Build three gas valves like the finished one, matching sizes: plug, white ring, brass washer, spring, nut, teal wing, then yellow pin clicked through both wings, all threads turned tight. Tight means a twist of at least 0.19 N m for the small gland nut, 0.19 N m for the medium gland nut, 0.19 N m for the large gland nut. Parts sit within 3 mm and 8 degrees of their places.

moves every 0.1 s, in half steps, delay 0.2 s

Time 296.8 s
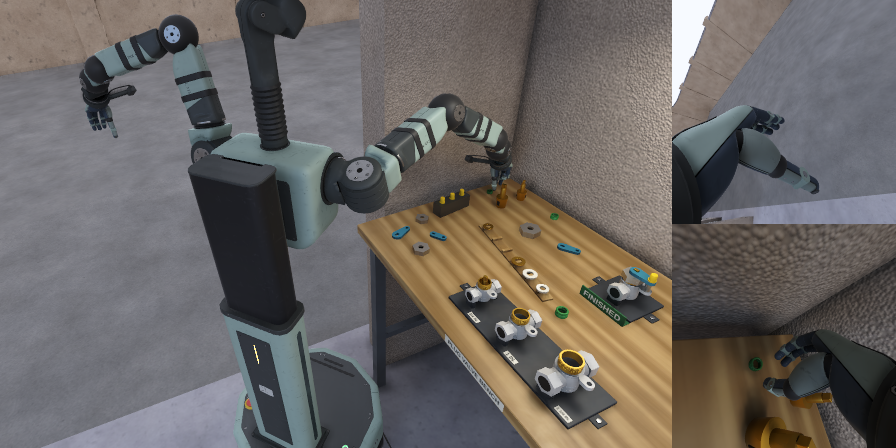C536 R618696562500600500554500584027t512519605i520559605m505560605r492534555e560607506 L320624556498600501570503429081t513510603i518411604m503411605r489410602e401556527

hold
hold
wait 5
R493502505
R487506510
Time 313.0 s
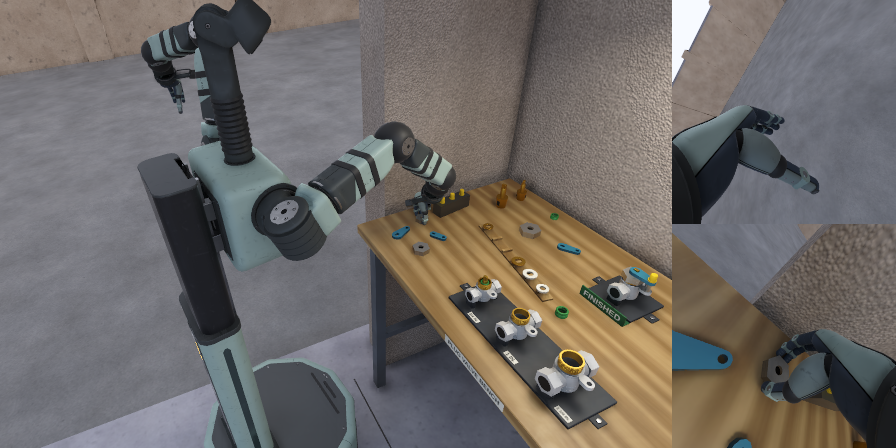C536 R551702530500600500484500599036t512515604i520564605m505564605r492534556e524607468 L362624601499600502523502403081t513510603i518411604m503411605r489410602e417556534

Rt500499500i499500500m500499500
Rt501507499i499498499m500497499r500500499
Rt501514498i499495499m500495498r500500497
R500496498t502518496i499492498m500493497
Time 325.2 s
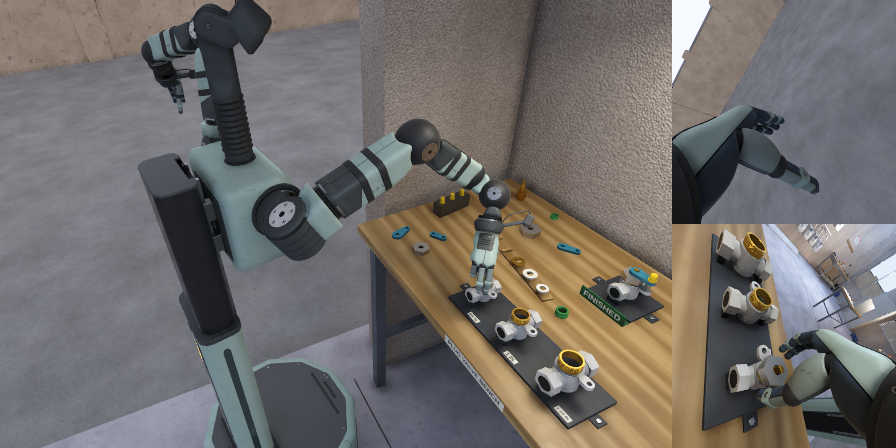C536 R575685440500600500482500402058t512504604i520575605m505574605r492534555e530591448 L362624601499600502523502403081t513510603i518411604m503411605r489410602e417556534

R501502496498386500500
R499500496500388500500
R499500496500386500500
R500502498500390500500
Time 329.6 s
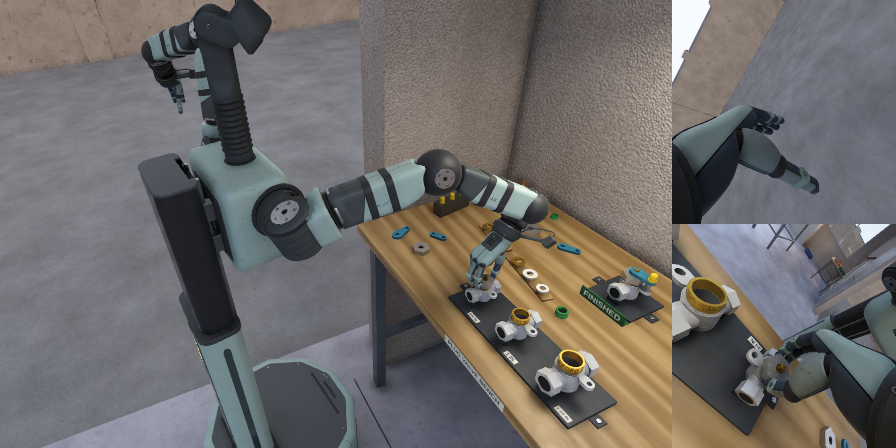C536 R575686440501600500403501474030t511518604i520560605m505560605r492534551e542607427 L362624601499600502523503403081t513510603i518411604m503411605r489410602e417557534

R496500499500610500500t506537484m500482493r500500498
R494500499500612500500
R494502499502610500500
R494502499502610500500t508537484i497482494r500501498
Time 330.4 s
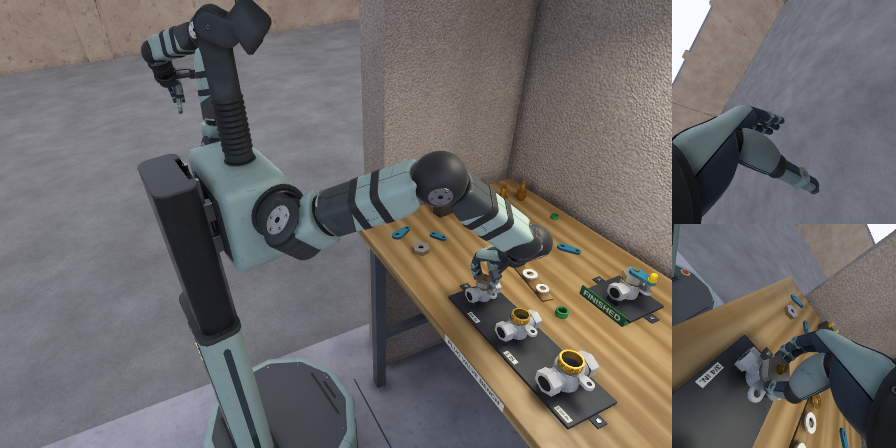C536 R576685440500600500479500598030t510517604i520559605m506560605r492535547e532589400 L362624601499600502523503403081t513510603i518411604m503411605r489410602e417556534

R491504497500610500500
R491504497500610500500
R491502497500608500500
R491502497500602500500
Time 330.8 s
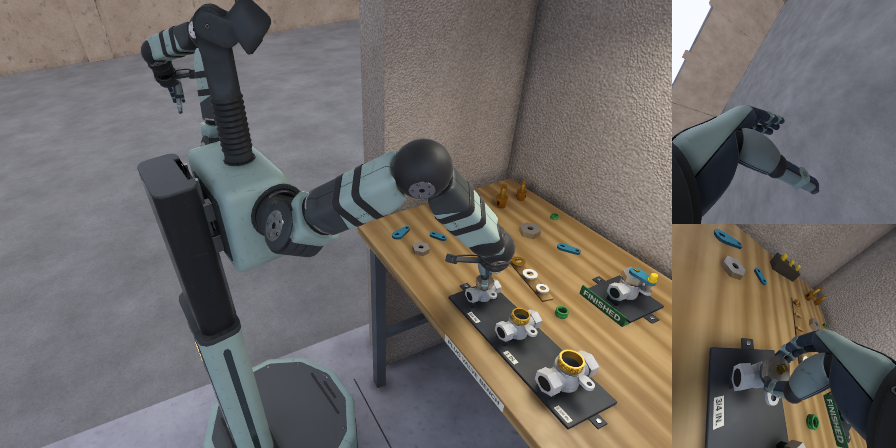C536 R576685440500600500556500583030t511518604i520560605m505560605r492536547e525581397 L362624601498600502523503403081t513510603i518411604m503411605r489410602e417556534

R493502495500600500500
R493500497498596500500t507536485i498479494
R493498497498594498500
R495498497500596498500
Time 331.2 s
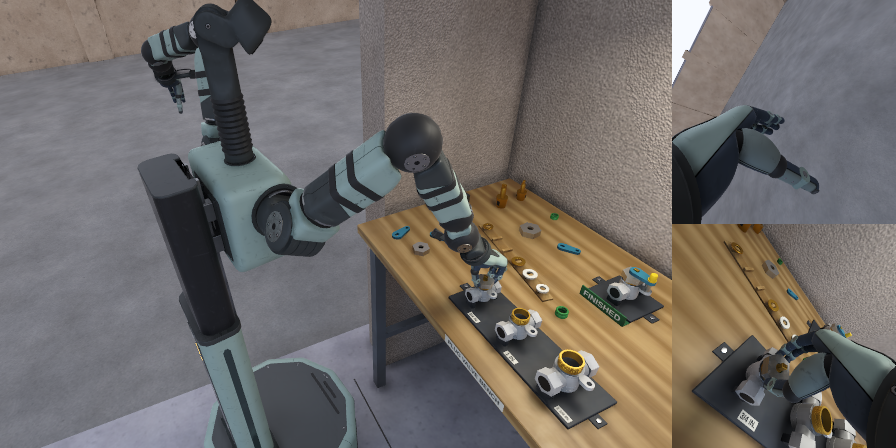C536 R576685440499600501597500522030t514519604i520562605m505561605r492536547e524575413 L363624601498600502523503403081t513510603i518411604m503411605r489410602e417556534

R498496498500602498500t503534485i497477493m499480492
R498496498499608496500
R500494498497610496500
R499494496500610498500
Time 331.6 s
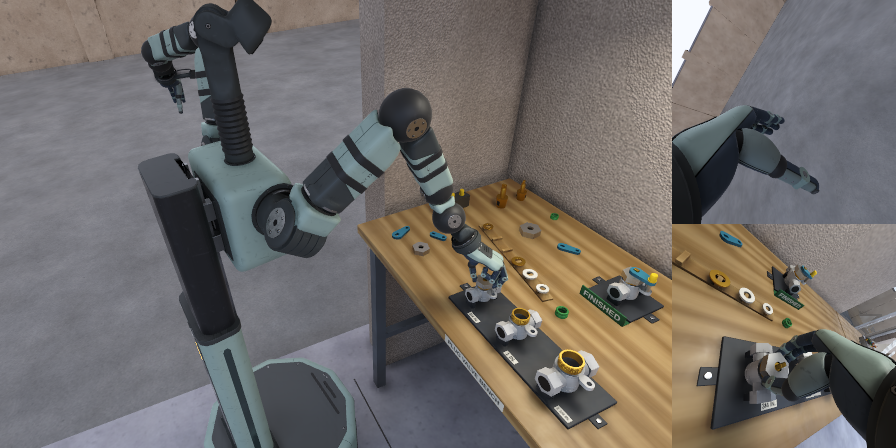C536 R575686440499600501588501453030t516519604i521562606m506560605r492536547e524578436 L362624601499600502523503403081t513510603i518411604m503411605r489410602e417556534

R499494496500612498500
R499494496500612498500
R497494496500610498500
R497494496500612498500t501536484i497479493m499483492
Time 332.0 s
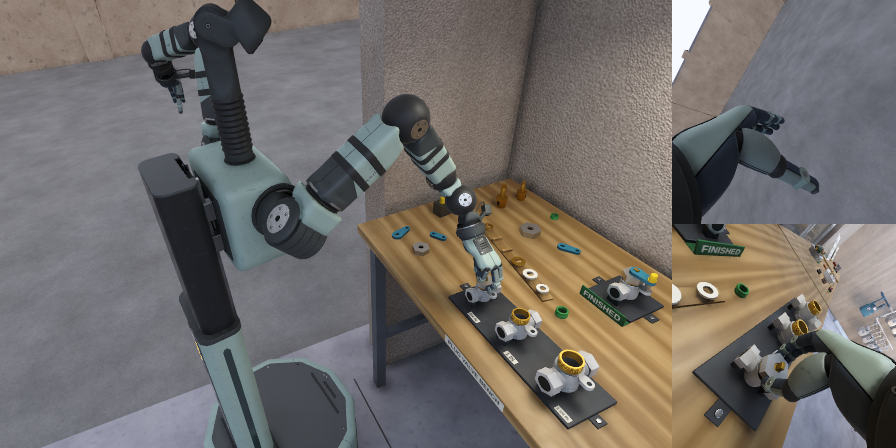C536 R575686440499600501527501404030t516518604i520561605m505559605r492536547e529588446 L362624601499600502523502403081t513510603i518411604m503411605r489410602e417556534

R497494496500612498500
R497494496500610498500
R497494496500608500500
R498494498500582500500
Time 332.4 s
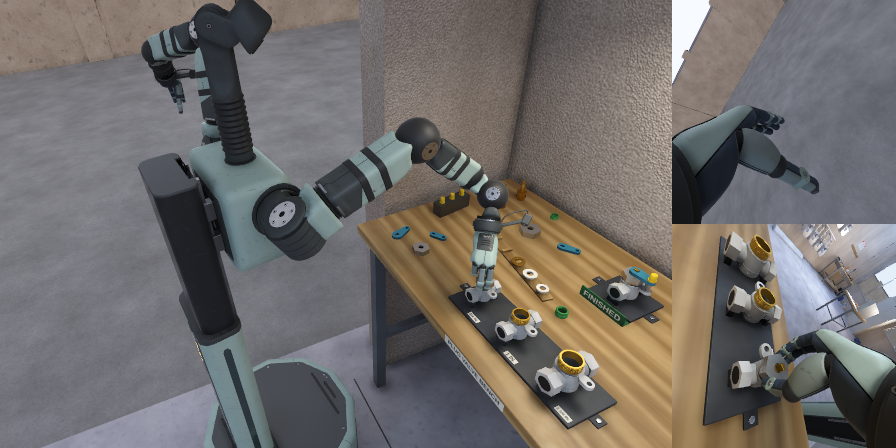C536 R575686440500600501447501415030t514518604i519561605m504559605r492536547e535603449 L363624601499600502523502403081t513510603i518411604m503411605r489410602e416556534

R496494499500538500500t503535487i499481494m500484493
Rt501518496i500490498m500491497
Rt500499500i499500500m500499500
Ri499501500m500501500
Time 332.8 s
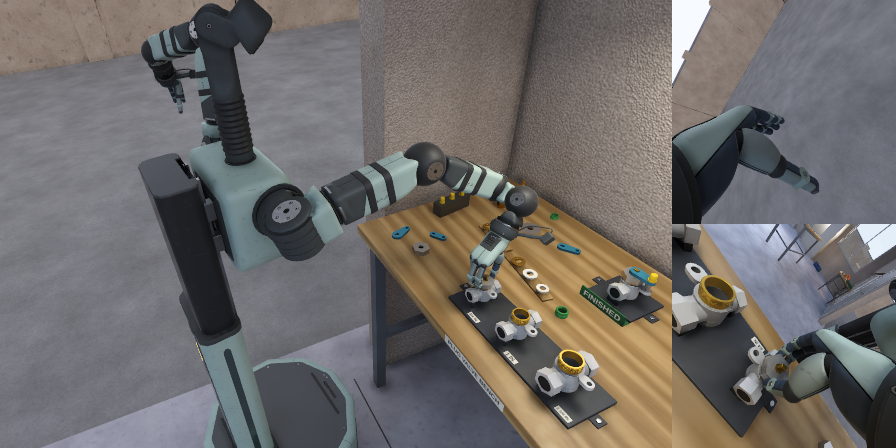C536 R575686440500600500414500448030t513517604i520560605m504559605r492536547e537611450 L362624601499600502523503403081t513510603i518411604m503411605r489410602e416556534

hold
Rt500500499i500501500
Rt500499500i500501500m500501500
Rt500496500i500505500m500505500r500500501
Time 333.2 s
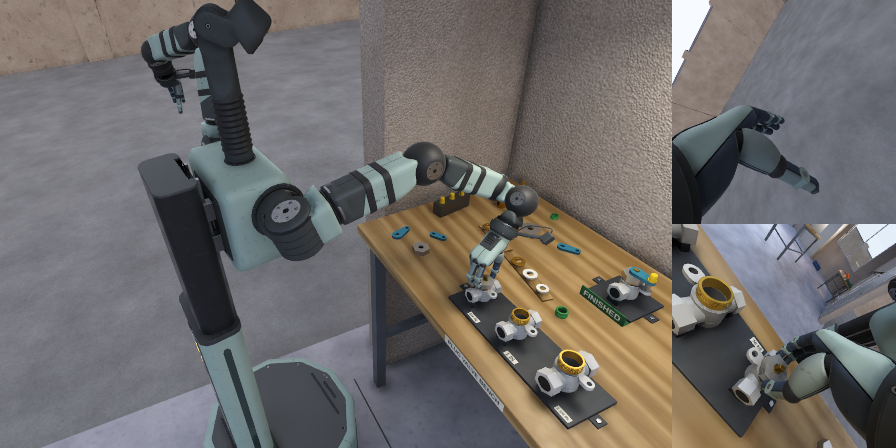C536 R575686440500600500415500448035t513515604i519563606m504562606r492536547e537611450 L362624601499600502523502403081t513510603i518411604m503411605r489410602e417556534

Rt500493500i500508500m500509499r500499504
Rt500492500i501510500m501510499r500498505
Rt499492500i501510499m501510499r500498505
Ri501506499m501505500r500499504
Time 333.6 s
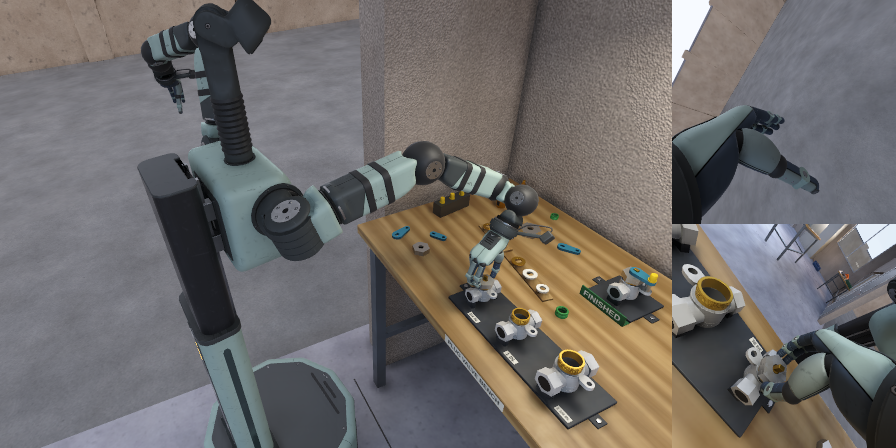C536 R575686440500600500415500448048t513509604i519570606m504569605r492535550e537611450 L362624601499600502523502403081t513510603i518411604m503411605r489410602e417556534

Ri500502499r500500503
Rt500499500i500499500
hold
R497498496500472500500r500500501e494480501
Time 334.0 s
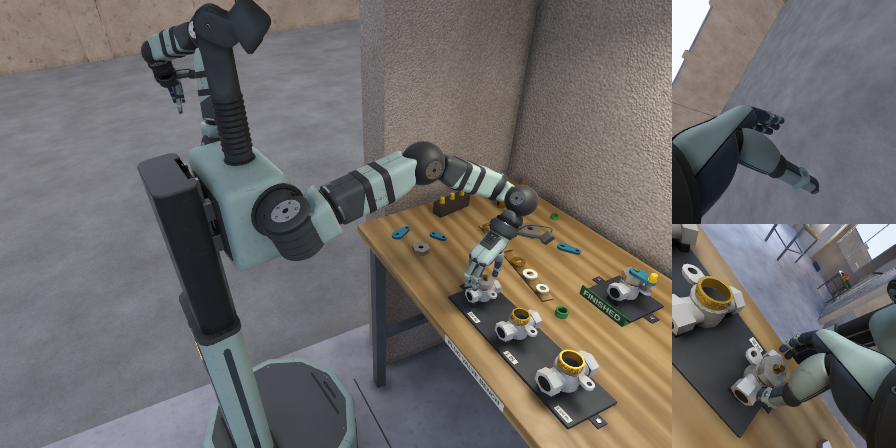C536 R575686440500600500415500448058t512504604i520575605m505574605r492534555e537611450 L362624601499600502523502403081t513510603i518411604m503411605r489410602e417556534

R497498494500426500500e484444503
R497498496500396500500
R498498498498386500500e469422495
R499496496498386500500
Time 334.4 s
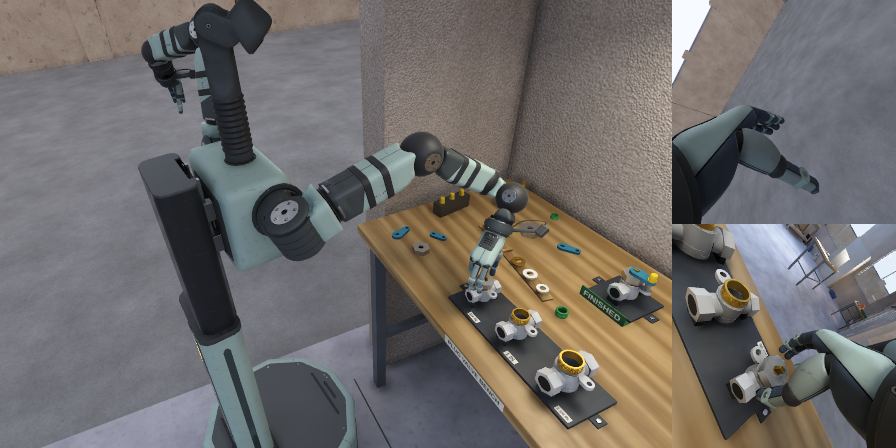C536 R575686440500600500455500411058t513504604i520574605m505574605r492534555e534601450 L362624601499600502523502403081t513510603i518411604m503411605r489410602e417557534

R499498496498386500500
R499500496500386500500
R501500496500386500500
R501500496500386500500
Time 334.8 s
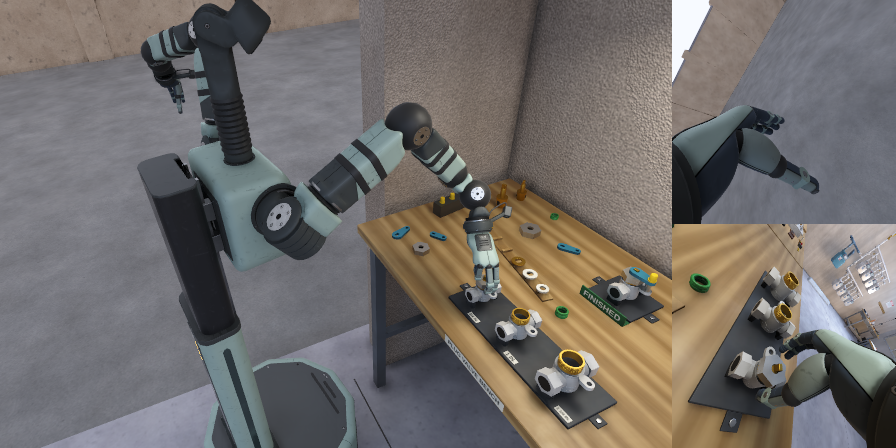C536 R575686440500600500537500407058t513504604i520574605m505574605r492534556e527586447 L362624601499600502523502403081t513510603i518411604m503411605r489410602e417556534

R499502496500386500500
R497502496500390500500
R498502498500398500500e502478409
R500502498500402500500
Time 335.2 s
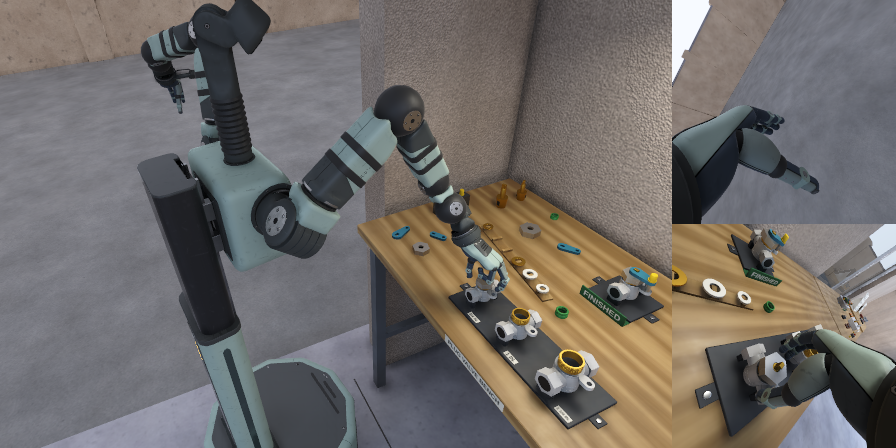C536 R575686440499600500589501455058t513504604i520574605m505574605r492534556e523576436 L362624601499600502523502403081t513510603i518411604m503411605r489410602e417556534

R500502498500404500500
R500502498500406500500
R498502500500404502500
R498502500500398502500
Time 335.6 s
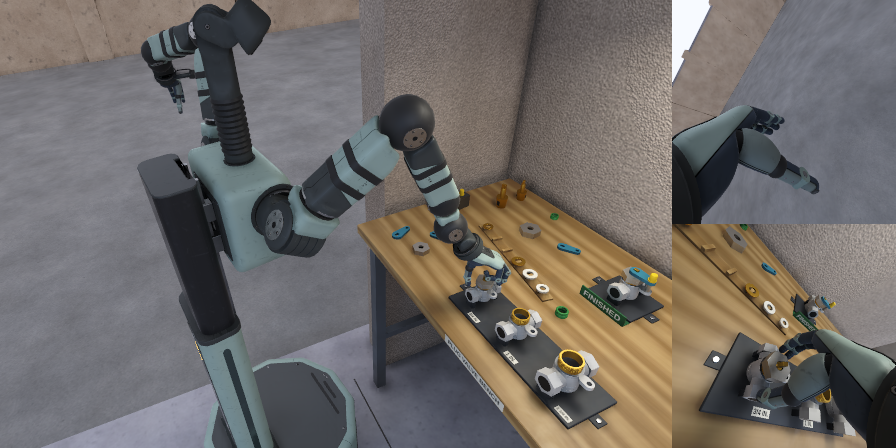C536 R575686440500600500597500522058t513504604i520574605m505574605r492534556e524575412 L362624601499600502523502403081t513510603i518411604m503411605r489410602e417557534

R500500502500392500500
R500498502500388500500
R500498500502386500500
R498498498502386500500
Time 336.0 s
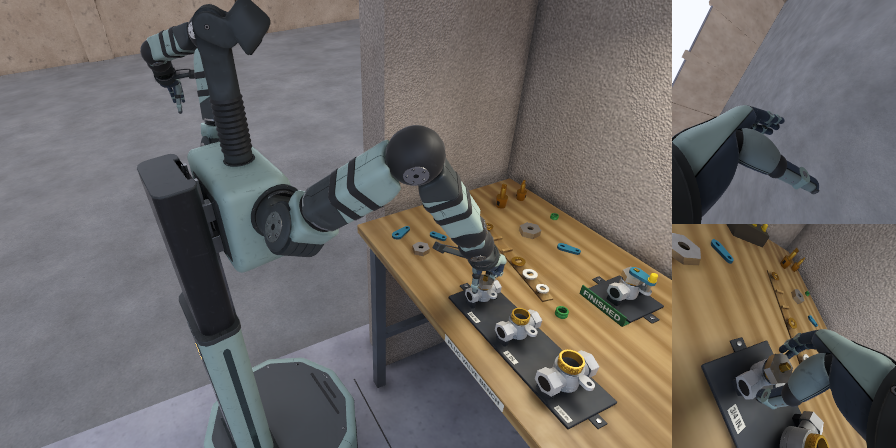C536 R575686440499600500554501584058t513504604i520574605m505574605r492534556e526582398 L362624601499600502523503403081t513510603i518411604m503411605r489410602e417557534

R498498498500386500500
R498498500500386500500
R498498500500386500500
R498498498500386500500
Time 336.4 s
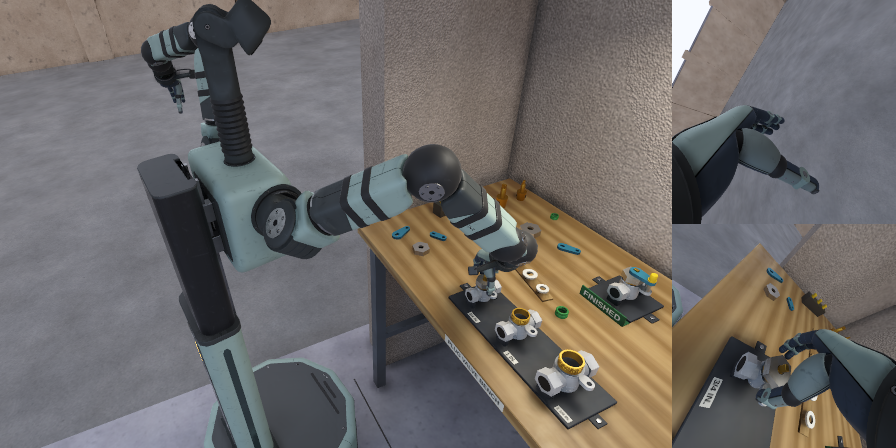C536 R575686440500600500464500593058t513504604i520574605m505574605r492534556e534592403 L362624601499600502523503403081t513510603i518411604m503411605r489410602e417557534

R498496498498386500500
R498496498498388500500
R498496500498388500500
R498498500498388502500
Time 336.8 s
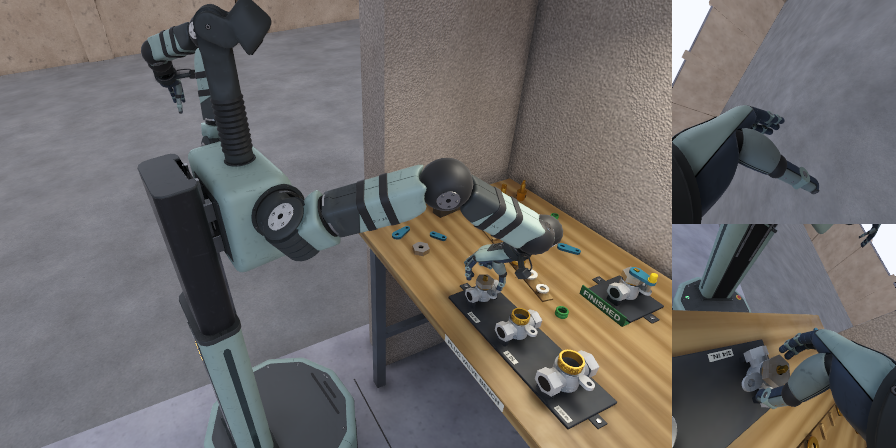C536 R575686440501600500410501544058t513504604i520574605m505574605r492534556e541603414 L363624601499600502523503403081t513510603i518411604m503411605r489410602e417557534

R498498500498416502500
R498498498500462500500
hold
hold
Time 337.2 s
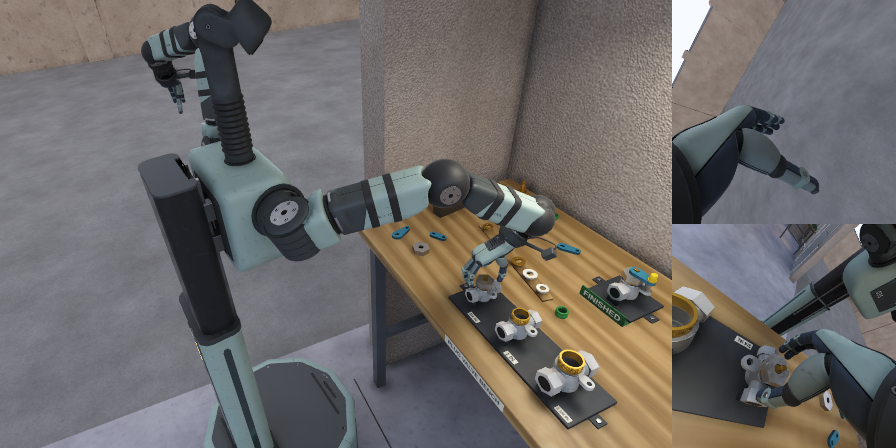C536 R575686440500600500401500487058t513504604i520574605m505574605r492534556e543608425 L362624601499600502523502403081t513510603i518411604m503411605r489410602e417557534

R498498498500494500500t500502500i500499500
R498498500500454500500t500505500i500495500m500496500e496500541
R498498500500420500500t500506500i500494500m500495500
R498498502498438500500t500505500m500495500
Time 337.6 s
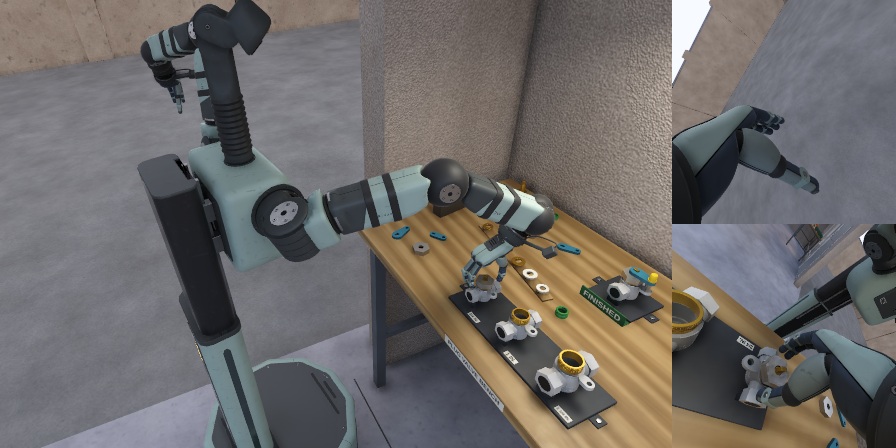C536 R575686440500600501406500465053t513506604i520572605m505573605r492534556e542608429 L362624600499600502523503403081t513510603i518411604m503411605r489410602e417556534

Rt500506500m500498500
R497498496500496500500t501516499i500493500m500493499r500500498
Rt500502500i500498500m500498500r499500500
Rt500497500i500501500m500499500r500500501
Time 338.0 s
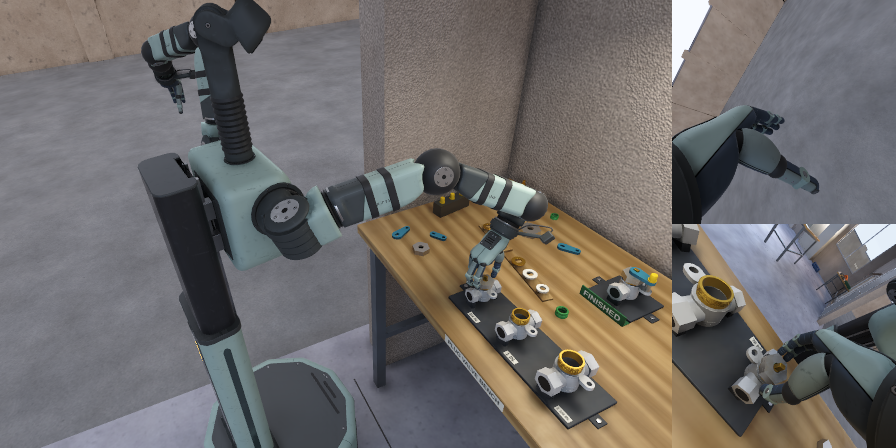C536 R575685440500600500415500447038t513516604i520566605m505567605r492534555e541609436 L362624601499600502523502403081t513510603i518411604m503411605r489410602e417556535

R497500496500504500500t500497500i500499500m500499500r500500501
R497502496500512498500i500495500m500495500
R499504496500518498500i500495500m500495500
R499502496500514500500i500495500m500496500
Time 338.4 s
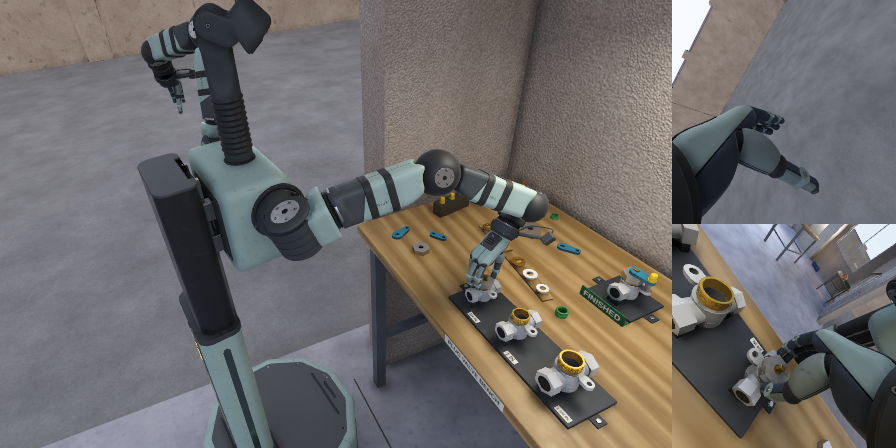C536 R575686440500600500413500451040t513512604i520565605m505565605r492534556e541609435 L362624601499600502523502403081t513510603i518411604m503411605r489410602e417556534

Ri500496500m500495500
Ri500496500
Rt500505500i500499500m500498500
Rt501519497i499492498m500493497r500500498
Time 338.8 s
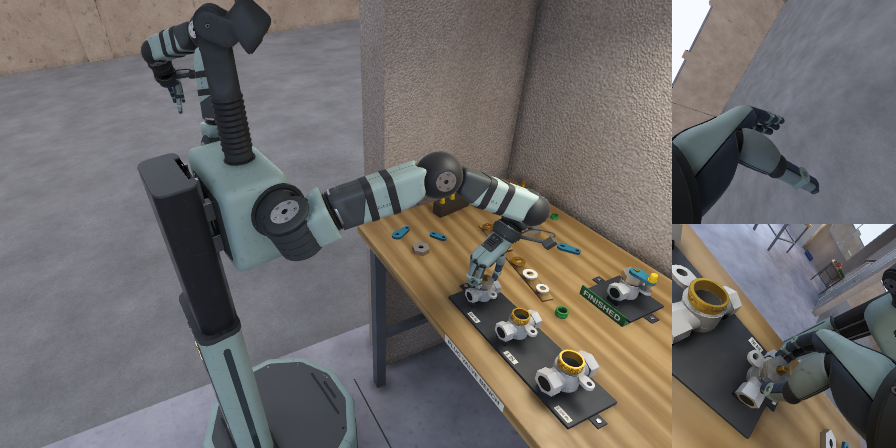C536 R575686439500600500410500456035t513513604i520560605m505561605r492534556e542609434 L362624601499600502523503403081t513510603i518411604m503411605r489410602e417556535

R500500498500508500500t503533490i498485496m499486494
R500500498502544500500t504541482i498479492m499480490r500500497
R498500498502584500500t503533487i498483494m499483493
R496500499502604500500t502529490i499483495m500483494r500500498
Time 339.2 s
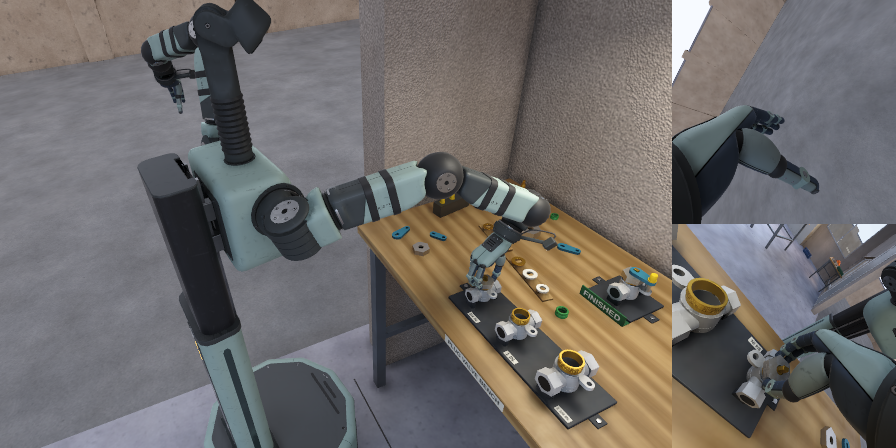C536 R575686439500600500405500468030t513518604i519559605m505560605r492534554e542609430 L362624601499600502523502403081t513510603i518411604m503411605r489410602e417556535

R496500499500608500500r500500498
R498500498500606500500r500500498
R498500498500608500500t504533487i497482495m500481493r500500498
R498502498500608500500t505537484i497480493m499479491r500500498
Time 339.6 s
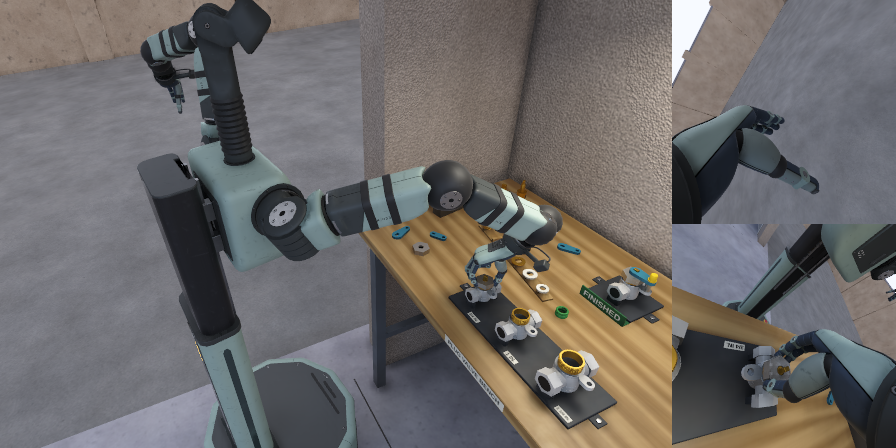C536 R575686439500600500415500553029t511518604i521559605m505561605r492534551e541604414 L362624601499600502523503403081t513510603i518411604m503411605r489410602e417556535

R498502498500608500500t506540481i496478492m499477490r500500498
R500502498500608500500t507540481i497478492m498477490r500501498
R500502498500608498500
R499504496500608498500r500501499e457454458
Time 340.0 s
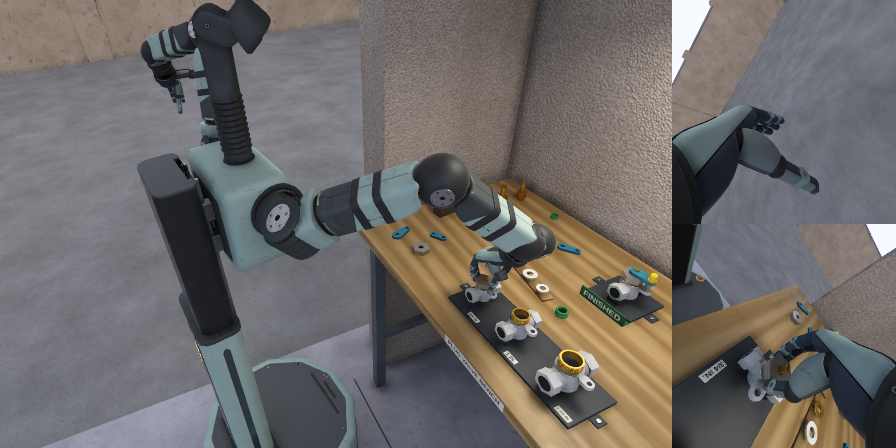C536 R575686440499600500478500598029t511518604i521558605m506561605r492534548e535593403 L362624601499600502523503403081t513510603i518411604m503411605r489410602e417556535

R497504496500608498500
R497504494500608500500
R499504494498608500500r500501499
R499502492498606500500
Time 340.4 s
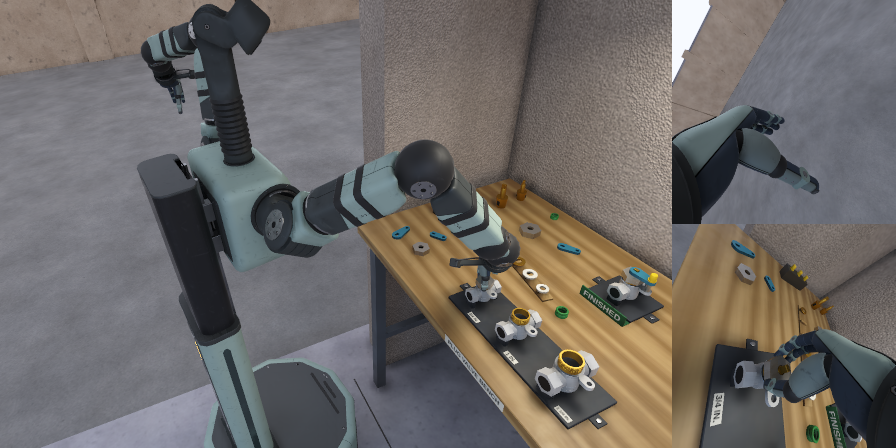C536 R575686440500600501555499583028t512519604i522559605m504561605r492535548e526583397 L362624601499600502523502403081t513510603i518411604m503411605r489410602e417557534

R497502492498606498500
R496502490498600498500e501478571
R496500490498594500500e506486586
R496498490498594500500i495476491e507492608
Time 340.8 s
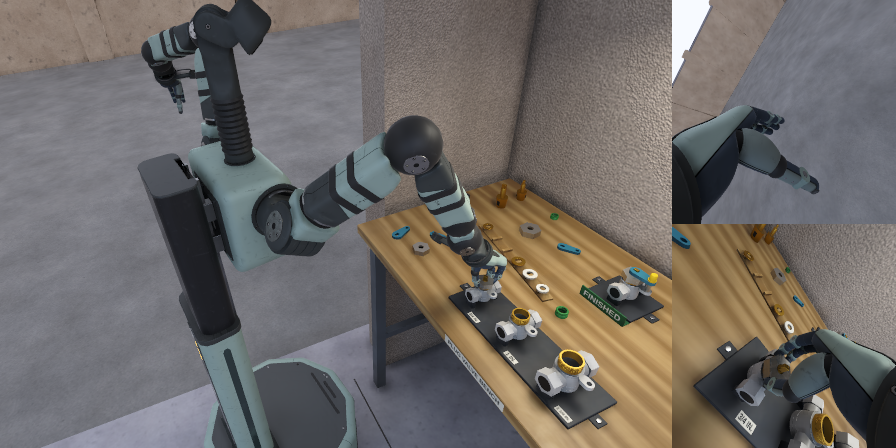C536 R576686440500600501595500532029t514519604i522559605m504561605r492536547e524577407 L362624601498600502523502403081t513510603i518411604m503411605r489410602e417557534

R496498490498594498500e505502619
R496496490498596498500
R496496490498604498500
R497494492498608498500
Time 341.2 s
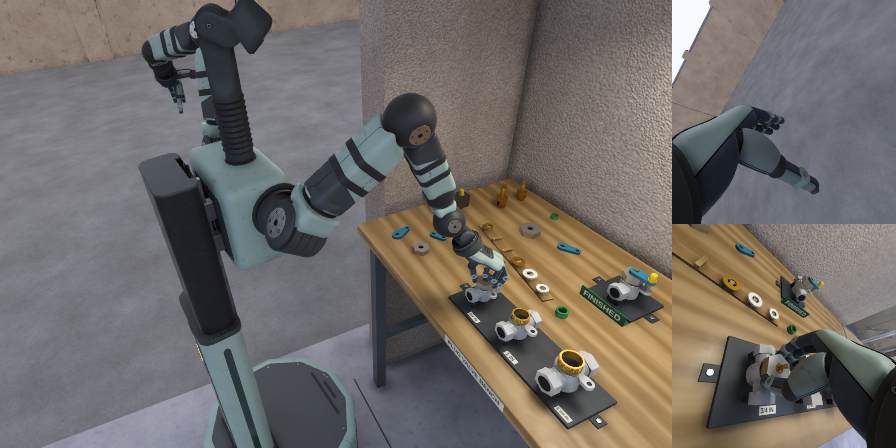C536 R576686440500600501590500456028t519518604i519560605m503558605r492536547e525577429 L363624601498600502523502403081t513510603i518411604m503411605r489410602e417557534

R497494492500610500500t497540481m501481491
R497494492500612500500
R497494494498610500500t496540481
R497494494498610500500
